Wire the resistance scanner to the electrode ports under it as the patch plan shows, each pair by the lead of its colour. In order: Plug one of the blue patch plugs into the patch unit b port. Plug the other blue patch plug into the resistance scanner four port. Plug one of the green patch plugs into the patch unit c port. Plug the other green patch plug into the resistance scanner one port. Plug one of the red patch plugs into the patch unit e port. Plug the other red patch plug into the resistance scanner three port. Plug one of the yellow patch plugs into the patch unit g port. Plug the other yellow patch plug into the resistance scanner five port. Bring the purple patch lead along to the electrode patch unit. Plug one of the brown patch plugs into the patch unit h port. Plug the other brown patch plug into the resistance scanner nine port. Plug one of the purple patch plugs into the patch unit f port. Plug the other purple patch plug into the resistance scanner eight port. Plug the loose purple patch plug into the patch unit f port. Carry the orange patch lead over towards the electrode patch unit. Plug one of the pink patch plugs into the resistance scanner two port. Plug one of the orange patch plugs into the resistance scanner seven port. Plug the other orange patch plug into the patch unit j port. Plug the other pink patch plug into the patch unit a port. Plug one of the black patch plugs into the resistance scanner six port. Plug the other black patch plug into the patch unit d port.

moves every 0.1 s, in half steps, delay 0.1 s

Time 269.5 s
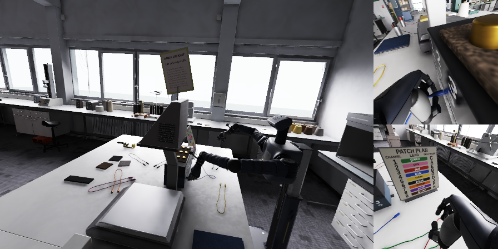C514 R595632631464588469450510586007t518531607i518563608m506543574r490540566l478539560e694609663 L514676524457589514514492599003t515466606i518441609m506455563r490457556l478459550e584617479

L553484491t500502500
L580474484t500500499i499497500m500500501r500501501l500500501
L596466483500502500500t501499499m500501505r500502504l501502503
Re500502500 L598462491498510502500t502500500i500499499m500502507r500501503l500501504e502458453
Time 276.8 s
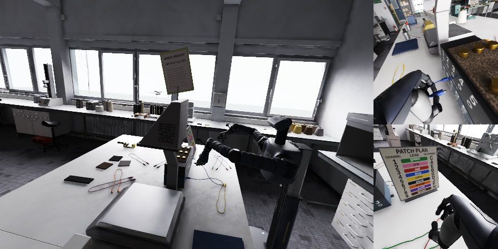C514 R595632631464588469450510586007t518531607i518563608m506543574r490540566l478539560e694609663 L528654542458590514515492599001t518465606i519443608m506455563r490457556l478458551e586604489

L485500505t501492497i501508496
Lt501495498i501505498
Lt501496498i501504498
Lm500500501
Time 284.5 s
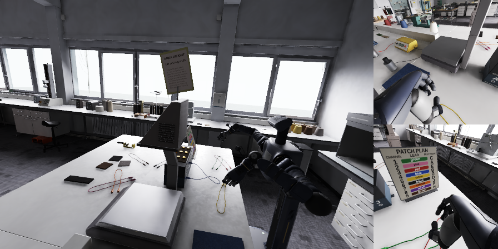C514 R596632631464588469450510586007t518531607i518563608m506543574r490540566l478539560e694609663 L565629453476588542577490564007t517468606i518437608m507456574r490460566l479461559e646609390

hold
B500500501
B500500511
B500500528
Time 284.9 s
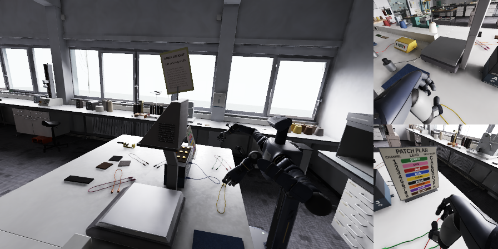C514 R595632631464588469450510586007t518531607i518563608m506543574r490540566l478539560e694609663 L565629453476588542577490564007t517468606i518437608m507456574r490460566l479461559e646609390

R498500498 L502500498 B500500546
L501500494 B500500555
B500500555
B500500545
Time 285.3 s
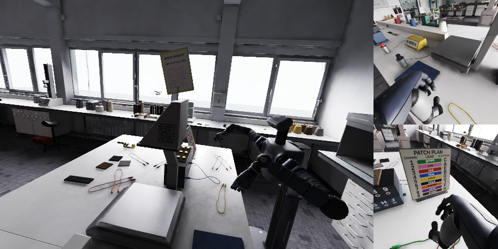C514 R583632619468588465440510580007t518531607i518563608m506543574r490540566l478539560e677609662 L574629438472588539568490572007t517468606i518437608m507456574r490460566l479461559e663609385

B500500528
L500500506
R502502504 L498500506
hold
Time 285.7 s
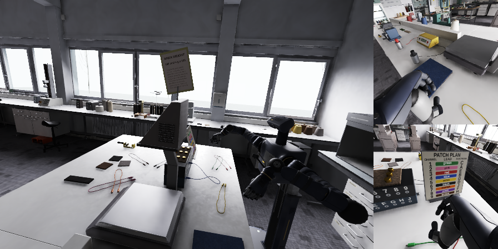C514 R574632607471588462433510574007t518531607i518563608m506543574r490540566l478539560e663609660 L583629427468588536561490578007t517468606i518437608m507456574r490460566l479461559e676609383

hold
hold
R504512492506492506500
R509532482512482510500
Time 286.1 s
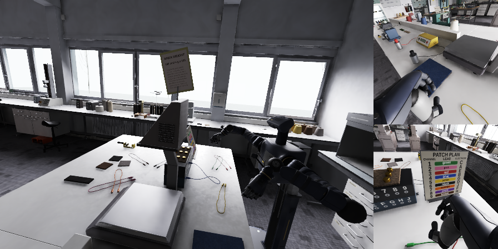C514 R575632608471588462433510574007t518531607i518563608m506543574r490540566l478539560e664609660 L582629427468588536562490578007t517468606i518437608m507456574r490460566l479461559e675609383

R513558468510476510500
R514578456506474506500
R506588452502474502500
R498592454500474502500
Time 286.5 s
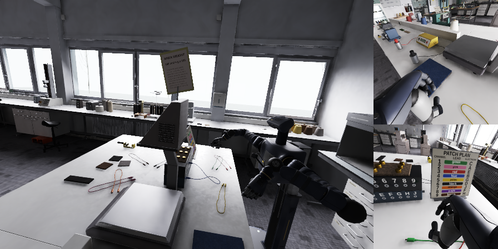C514 R577644602471589464422500562007t518531607i518563608m506543574r490540566l478539560e668612660 L582629428468588536562490578007t517468606i518437608m507456574r490460566l479461559e675609383

R503596458500474500500
R513596464500476500500
R515580475500480500500
R515558484500486500500
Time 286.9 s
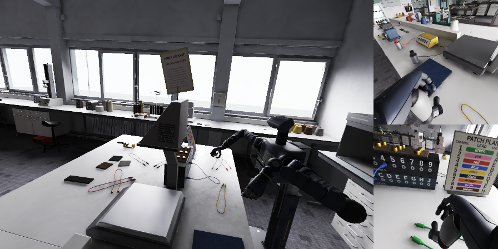C514 R578664592479589459411500546007t518531607i518563608m506543574r490540566l478539560e666613660 L582629428468588536562490578007t517468606i518437608m506456574r490460566l479461559e675609383

R508530492
hold
hold
hold
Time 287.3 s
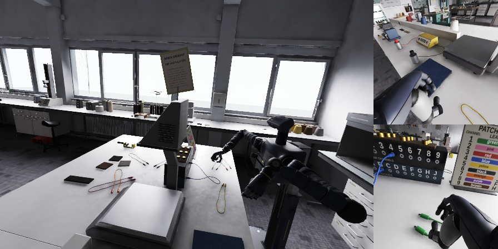C514 R580672590481589458409500541007t518531607i518563608m506543574r490540566l478539560e665613660 L582629428468588536562490578007t517468606i518437608m507456574r490460566l479461559e675609383

R494520504t500497500i500503500
R486538506
R484546505
R484542505498500500500
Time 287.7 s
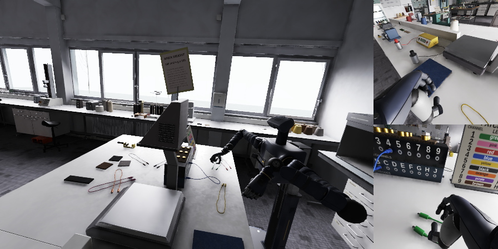C514 R579677591481589458409500541011t518529606i518566608m506543574r490540566l478539560e662613660 L582629428468588536562490578007t517468606i518437608m506456574r490460566l479461559e675609383

R488536500
R492528490
R493518484
R493508480
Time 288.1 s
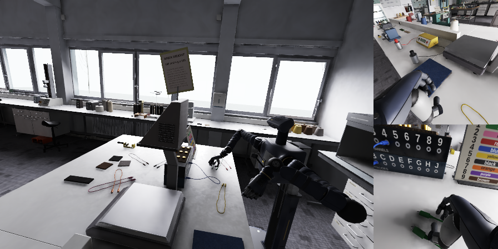C514 R576685590481588457409500541012t518528607i518566608m506543574r490540566l478539560e657614659 L582629428468588536562490578007t517468606i518437608m507456574r490460566l479461559e675609383

R491504478
R491504480
R494502488
R498502494
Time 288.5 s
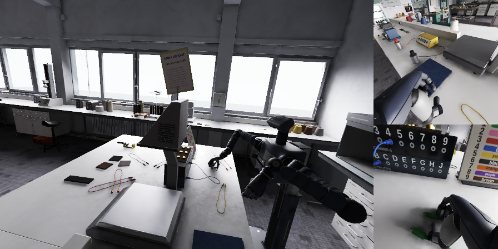C514 R574685585481588457409500541011t518528606i518566608m506543574r490540566l478539560e650614657 L582629428468588536562490578007t517468606i518437608m507456574r490460566l479461559e675609383

hold
hold
R500504500t499500500
hold
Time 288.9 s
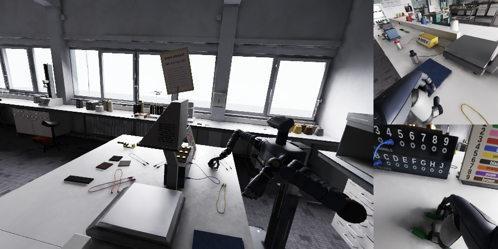C514 R574685585481588457409500541011t518528606i518566608m506543574r490540566l478539560e649614657 L582629428468588536562490578007t517468606i518437608m507456574r490460566l479461559e675609383

hold
R500502500t500504500i500496500
Rt500505500i500495500
R500502502
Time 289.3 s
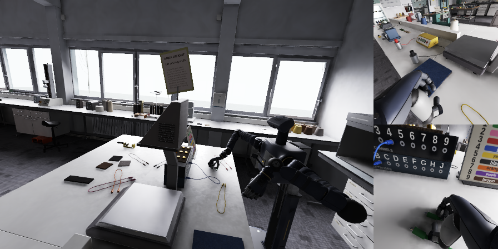C514 R574685585481588457409500541009t517530606i518564608m506543574r490540566l478539560e649614657 L582629428468588536562490578007t517468606i518437608m507456574r490460566l479461559e675609383

Ri501495500
Ri501495500
Rt500502500i501495500
Rt500503500i499500500
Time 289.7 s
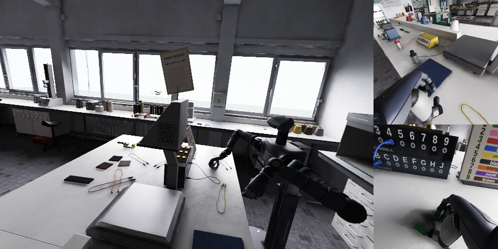C514 R574685585481588457409500541003t518533606i519558608m506543574r490540566l478539560e649614657 L582629427468588536562490578007t517468606i518437608m507456574r490460566l479461559e675609383

R500500502t500502499i500497499r500500499l501500499
R500490500t500506497i501493497m500500497r500500497l501500497
R500478500t501509495i502490495
R500462500t501508496i502492496m500500497r500500497l501500497
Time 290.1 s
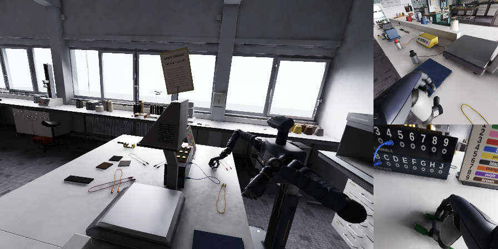C514 R574684585481588457409500541001t518534606i519557608m506543572r490540564l479539558e650614657 L582629428468588536562490578007t517468606i518437608m507456574r490460566l479461559e675609383

R500454500t500505498i501495498m500500497r500500497l501500497
R502468500t500504499i500496498m500500497r500500497
Rm500500497r500500497l500500498
Rm500500497r500500497l500501498
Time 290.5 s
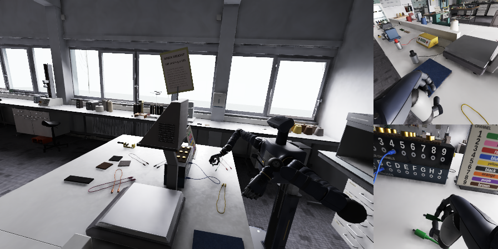C514 R574677585481588457409500541001t517534606i518557608m506543569r490540561l479539555e653612658 L582629428468588536562490578007t517468606i518437608m506456574r490460566l479461559e675609383

R498500500m500500497
R498496498500502500500
R496476490498512498500m500501498r499501499l500501499
R493454480496526494500
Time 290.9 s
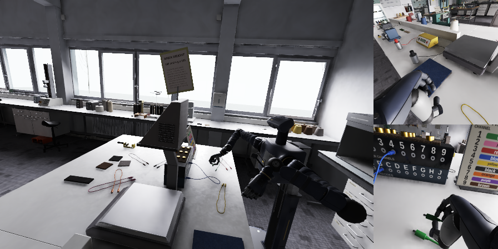C514 R574676585481588457409501542001t517534606i518557608m507543565r490540559l479540553e653612658 L582629428468588536562490578007t517468606i518437608m507456574r490460566l479461559e675609383

R483432463494542490500m500501498r500501499l500501499
R474422443490552488500t501505498r500501499l500501499
R467440419488554490500t501506497i501494497
R461468401488554490500r500501499
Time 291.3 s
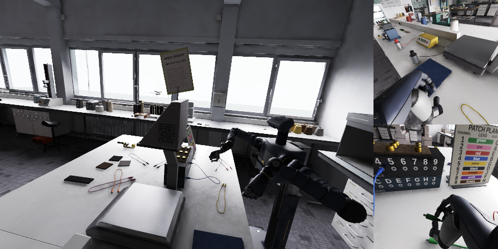C514 R570662576473587459428510569002t517534606i518557608m507545563r490541557l478542552e638607652 L582629428468588536562490578007t517468606i518437608m506456574r490460566l479461559e675609383

R460488389488552492500t501507496i502492496r500501499e354476371
R458496386488550494500t501508496e377484364
R458500386488550494500t501509496i502491495r500501499e399494358
R460504389488550494500
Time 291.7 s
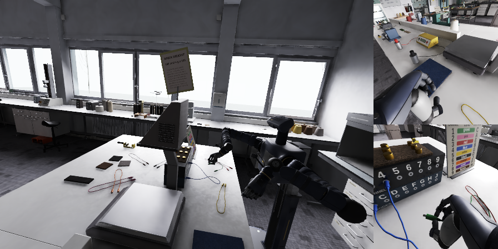C514 R560659552463586464460521589001t517534606i520556608m507545563r490542556l478542551e608602627 L582629427468588536562490578007t517468606i518437608m507456574r490460566l479461559e675609383

R457520400486552494500
R451538416484554493500t501509495
R446558442486554496500
R443566464486550496500
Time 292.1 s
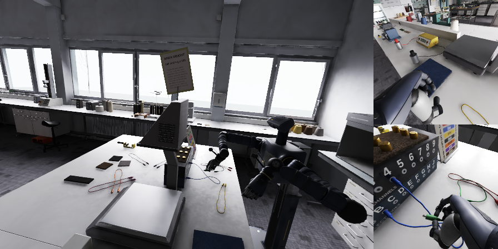C514 R550665532455585472500531595001t517534606i520556608m507545563r490543556l478542551e594606598 L582629427468588536562490578007t517468606i518437608m507456574r490460566l479461559e675609383

R438554486490536498500
R438534500494520500500
R442516508
R446508512
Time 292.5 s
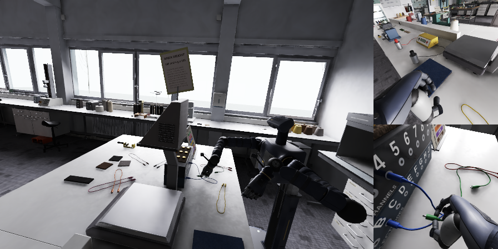C514 R537675529451584478523537590001t517534606i520556608m507545563r490543556l478542551e591615585 L582629427468588536562490578007t517468606i518437608m507456574r490460566l479461559e675609383

R445504514
R450504512t501507497i500493496
R460502509t501504498i499495498
R472502507
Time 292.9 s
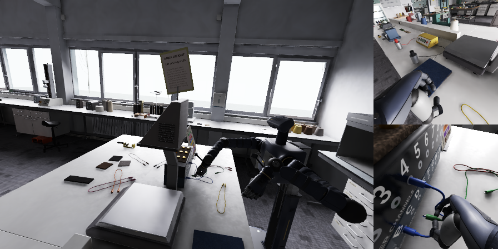C514 R525677531451584478522537590001t517534606i519556608m507545563r490543556l478542551e591616580 L582629428468588536562490578007t517468606i518437608m506456574r490460566l479461559e675609383

R484500503
Rt501505498
hold
R500500500498502500500
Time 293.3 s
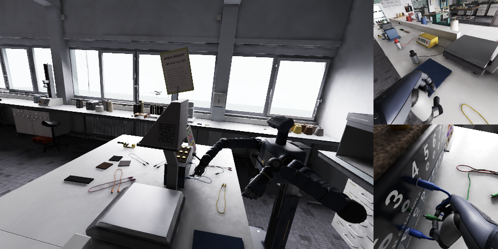C514 R523677532451584478522537590002t517534606i518557608m507545563r490543556l478542551e591616579 L582629428468588536562490578007t517468606i518437608m507456574r490460566l479461559e675609383

hold
R500500502500500500500
hold
hold
